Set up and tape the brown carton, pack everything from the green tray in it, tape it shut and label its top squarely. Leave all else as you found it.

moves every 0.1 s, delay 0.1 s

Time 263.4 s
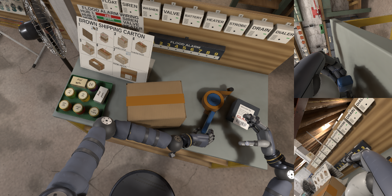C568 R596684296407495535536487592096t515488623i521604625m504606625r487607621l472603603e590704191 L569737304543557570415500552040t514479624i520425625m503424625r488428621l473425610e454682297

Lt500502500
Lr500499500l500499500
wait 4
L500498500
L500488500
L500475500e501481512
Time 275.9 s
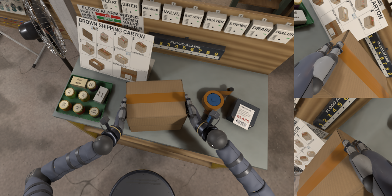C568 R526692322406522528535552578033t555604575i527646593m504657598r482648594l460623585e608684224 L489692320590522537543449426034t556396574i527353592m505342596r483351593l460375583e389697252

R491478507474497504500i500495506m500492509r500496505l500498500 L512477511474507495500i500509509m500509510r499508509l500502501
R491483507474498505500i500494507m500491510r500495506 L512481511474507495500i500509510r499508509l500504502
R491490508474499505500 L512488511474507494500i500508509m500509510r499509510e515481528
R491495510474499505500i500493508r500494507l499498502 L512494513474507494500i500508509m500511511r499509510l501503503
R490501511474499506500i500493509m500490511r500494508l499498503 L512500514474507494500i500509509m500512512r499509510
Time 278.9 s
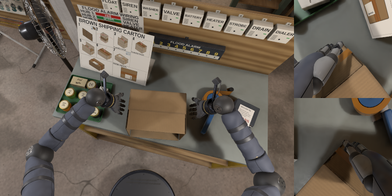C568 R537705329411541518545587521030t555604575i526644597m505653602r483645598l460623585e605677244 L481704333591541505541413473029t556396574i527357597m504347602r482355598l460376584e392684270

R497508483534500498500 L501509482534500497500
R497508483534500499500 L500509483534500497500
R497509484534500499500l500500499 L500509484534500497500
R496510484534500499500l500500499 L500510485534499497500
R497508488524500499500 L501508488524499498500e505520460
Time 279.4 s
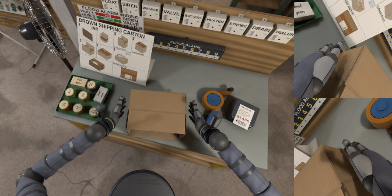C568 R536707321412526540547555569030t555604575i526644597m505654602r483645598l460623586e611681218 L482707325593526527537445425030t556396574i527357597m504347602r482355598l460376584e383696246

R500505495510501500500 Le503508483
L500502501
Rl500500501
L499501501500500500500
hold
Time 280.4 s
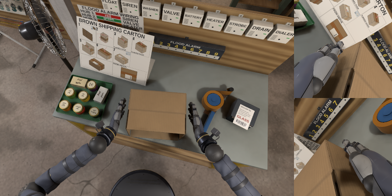C568 R535709318412518545548539579030t555604575i526644597m505654602r483645598l460623586e606688208 L482709322593518532536462415030t556396574i527357597m504347602r482355598l460376584e384701236

R491499503500502500500 L508500505500501500500
R483499506500503500500 L515500509500502500500
R483500506 L515500507500502500500
R487500503500500500500 L512500501500502500500
R486499497500495501500 L513498494500505498500
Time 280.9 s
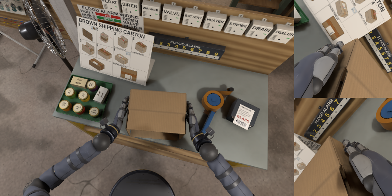C568 R530709320413517547550539578030t555604575i526644597m505654602r483645598l460623586e600694209 L487709324594518530534462414030t556396574i527357597m504347602r482355598l460376584e388702239

R484496492501492503500 L514496490500508496500
R488496494501493504500m500499501r500499501l500498502 L511496491t499500500m500501502
R489497496500495503500i501497504r500496504l501498502 L511496494499505497500t499500501i500503504m500502503l500501502
R490494498i501495506m500496505r500495506 L511493496i500505507m500504505
R490488499499496503500i501494507m500495506l500498501 L510488497498505498500t500501503i500506508m500505506r500505506l500502502
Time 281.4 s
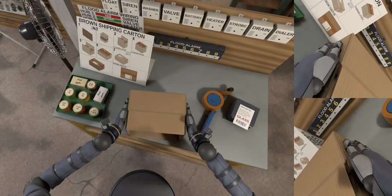C568 R527708318411517543546539580033t555605573i526647592m504658596r482648593l460624584e602693211 L489708322595516525530461413033t555395572i527352591m504342595r482351592l460375583e388701241

R490481504490496504500t501498502i501493508m500494507r499496505l500498502e515481527 L511481502490504498500t499501503i501505507m500506507
R490477510480496505500i501494507m500493508r500495506 L511477507480504499500t500502503i500507509m500508510r500506507e496474546
R492478514475495506500t501498503r500494507 L512477510475505499500i501508509m500509511r500507508l500503503e499469551
R492482514474495506500t500499503i501494507r500494507 L512481511473505499500t501502503l500504504e505471546
R491485513474495506500i501493508m500493508r499493508 L513485510473505499500t500501502i501508508r501507508
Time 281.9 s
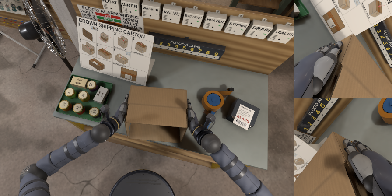C568 R527700322411524539546559567032t555604574i527646593m505657597r483648594l460624583e608684224 L489700326595524522532441426032t555396574i526354594m504343597r482352593l460376583e386693255

R490489512475494507500t501499502m500493508 L513488509474505498500m501509510
R490493513475494507500i501493508m500493508r499493508l500498503 L513492510474504497500t500501501i501507508m501509511r501507508l501503503
R490498515474495507500t500499502i501492509m500493509r500492509 L513497512474504497500i501507507m501510511
R489503515474496508500l500497503 L513502513473503497500i500507508m500509510r500508509l501503504
R489508515475496508500t502498501i500491509m499491510r499491510 L513506512473503496500t499500500i500508508r500508509
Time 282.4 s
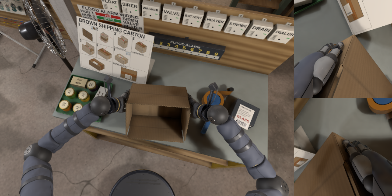C568 R529697330410536524542585531032t556604575i527645594m505656598r482647595l460624584e605677245 L490697333593536508536415462032t556397576i527355595m505344600r483354595l460378585e394682273

R489512515475496508500t501499501i500491510m499491510 L513510511474502495500t499499500r500508509l500503504
R488516515475497509500m499491510r499491510l500498503 L513515512474501495500t501500499m500509510r500509509l500502503
R487521515474499509500t501500500m499490510l500498503 L513520512474501495500t500499499i500508508m500509510r500509509l500502502
R487524515475499509500i500491509r499491509l500498502 L514523512475500495500i500508509m500510510r500509509
R487524513478500509500t502500499i500491509m499490510l500499501 L514523510477499495500m500509509l500501501
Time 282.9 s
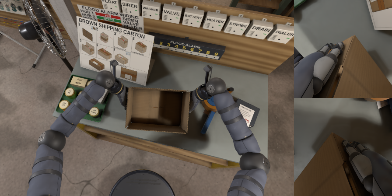C568 R530705337408539504539591487031t556603576i527644596m505655600r483646597l460622586e591674264 L490705341591539490540409507031t556397575i527356596m505345600r482354596l460378586e408676284

R487523511481501508500t500500499i500491509m499490511 L515521508480499494500m500510509r500509510l500502502
R487520508484501508500t499501499 L515519505484499494500m500511511
R486513504t498501500 L514513501491498494500l500502502
R486508501498502507500t495502500m499490510l501500500 L514508498m499512511r500509509l500501501
R486504500t498501500m499489511 L514504497m499512512r500510510
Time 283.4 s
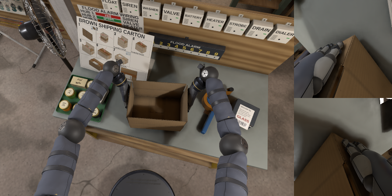C568 R530717342407536490537583458031t556604574i527644596m504654601r482645597l460622586e575671277 L490717345590536477543417536030t556396575i527356596m505346601r483354597l460378586e427669291

R488503500501502506500 L512504497500498494500
R493505499501501503500t501499500i500491510 L507505497500499497500m500512512r500509509
R498506498500500500500t501499500l500500499 L502505497500500500500
R502504497500500500500t501500500l499501499 L498503498500500500500l500499499
R507500497501501501500i501495504m500493507 L493500499501499498500i499505505r500505505
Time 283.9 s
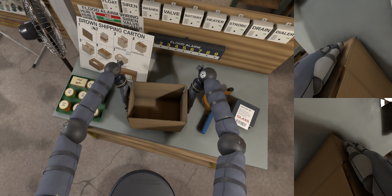C568 R531720341409539488541582459026t555604575i526640601m504650606r482641601l461622586e574671278 L490720344588539475546419535026t556396575i527360601m504351606r482359602l460379587e429669291

R516496496504501502500i501498502m500494505r500497503 L484497498504499497500i499501501m500507506r500502502
R521494496505501502500r500504496 L479495498505499498500i500497496m500506505r500497497l500499499
R514496496503501501500i500505495m500505495r501507493 L485496499503499499500i500494494m500493494r500494494
Ri499504495m500509491r501507493 Li500494493m500489491r500493493
Ri499505495m500510491 Lm500490491r500495495
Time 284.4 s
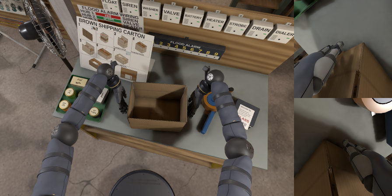C568 R538719339409540490540584463021t556604574i527637604m504644612r482641602l460623585e581672273 L482719344589540477545416530022t556396575i527361601m504358613r482360603l460377585e419673289

R500501501i500504495 Lm500495494
Lm500497496
Ri500502497m500501498 Li500499500m500497496
Ri500502497m500502497
L500500499e495497500
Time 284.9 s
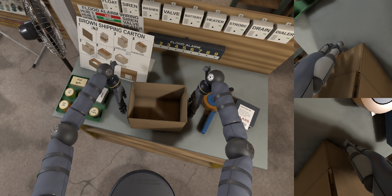C568 R538719339409539491540584463028t555604574i527641600m504653603r483644598l460623585e581672273 L482719344589539478545416531028t555396575i526357597m504349605r482355598l460377585e419673288

Rm500501498 L500500499e496499499
Li500500499e499500500
hold
Li501500500
R502488500 L498488500
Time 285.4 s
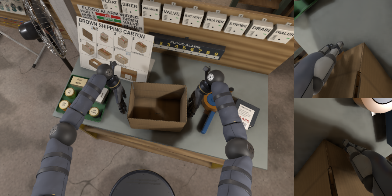C568 R538719340409539491540584463027t555604574i527641600m504651606r483644598l460623585e581672273 L482719344589539478545416531028t555396575i526357597m504349606r482355598l460377585e418672289

R504471500 L496471500i500500501
R506463498502498500500e513486499 L494463500502501499500
R508465496503496500500e514486498 L492465499503504499500
R515473492508490500500 L487473500508510497500i500499498
R522482488514483500500 L481483501513517494500
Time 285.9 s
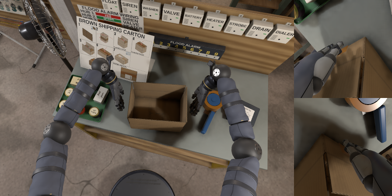C568 R540705339409540489541585466027t555604574i526641600m504651606r483644598l460623585e585667273 L480705344589539476545415528028t556396575i527356597m504349606r482355598l460377585e414668289

R529488484519477500500 L476491500518523492500
R532492481523473500500 L472495498521527492500i500499498
R534493479525470500500 L467497496523530493500i500499498
R535492479527469500500 L465498495524533494500i500498497
R536491480529469499500 L463498495524535495500i500498497
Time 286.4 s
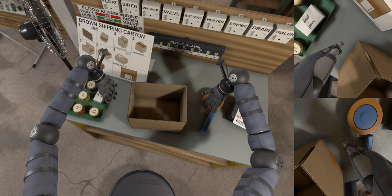C568 R556699329419549467545587519027t555604574i526641600m504651606r483644598l460623585e600665261 L466700342578541452535409478027t556396575i526358599m504349606r482355598l460377585e402667287

R536491480530468499500 L461499494524536496500e473494489
R534490479530468499500 L460500494524537497500
R533489479531468498500 L459500494524538498500
R530489481532470497500 L458501494524539499500
R527488482533471496500 L457502494523539501500
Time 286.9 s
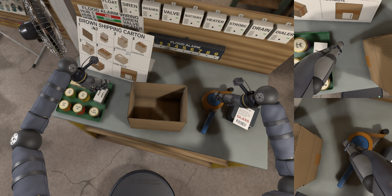C568 R576695318444573460515556582027t555604574i526641600m504651606r483644598l460623585e616660239 L443701339540564434494430429027t556396575i526359600m504349606r482355598l460377585e388665280

R523488484532473494500e519470453 L458503495522538503500
R518489486531476492500e515464456 L460503496521537504500
R512491488529479490500 L461503496519536505500
R507492489528481489500 L463503497518535505500
R502493490526482487500 L465504498517534506500
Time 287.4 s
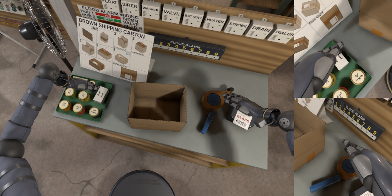C568 R588690311470595490473502596027t555604574i526641600m504651606r483644598l460623585e625644215 L419703337494589454443459429027t556396575i526359600m504349606r482355598l460377585e376662271

R499494491525484485500 L467503498515531507500
R499496494517489489500 L478502499510521505500
L491501500504509502500
R501501501501499500500
hold
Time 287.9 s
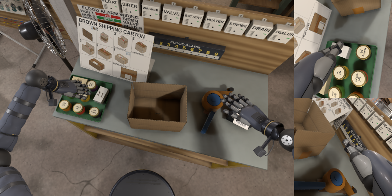C568 R589687308489597519449478583027t555604574i526641600m504651606r483644598l460623585e625624205 L404704337471594483419466452027t556396575i526359600m504349606r482355598l460377585e369661264

hold
hold
hold
R499499500
R499500500
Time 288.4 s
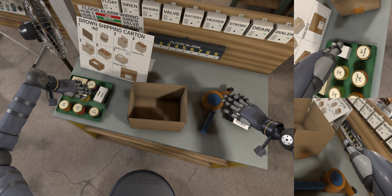C568 R589687308488597519449477583027t555604574i526641600m504651606r483644598l460623585e625625205 L404705337471594483419466452027t556396575i526359600m504349606r482355598l460377585e369661264

R499500500
hold
hold
hold
Lt506504502i501500500m500498497
Lt521524515i500509509m500506505r500514512l500503504
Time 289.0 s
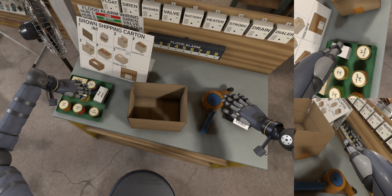C568 R589687308488597519449477583027t555604574i526641600m504651606r483644598l460623585e625625205 L404705337471594483419466452027t556396575i526359600m504349606r482355598l460377585e369661264

Lt519554533i499521517m501521514r503561522l503525516
Lt492580545i497529520m502533516r506596495l512567512
Lt448591536m502533512r507585460l517578479
Lt443565518i499516508r504544452l513554458
Lt463535502m500511501l509519466
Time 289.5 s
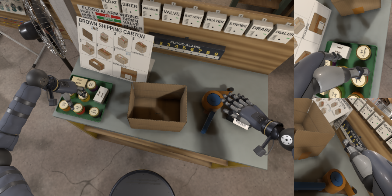C568 R589687308488597519449477583027t555604574i526641600m504651606r483644598l460623585e625625205 L404705337471594483419466452075t558475622i524387621m506383624r489450599l470443597e369661264

Lt488515497r501501491
Lt493501500i500502501m500504500r500499494l501500495
L500515500t494495500i500505501m500506500r500499495
L500536500m500505500e502510497
L500534499t498495500i500504500m500505500e501508497
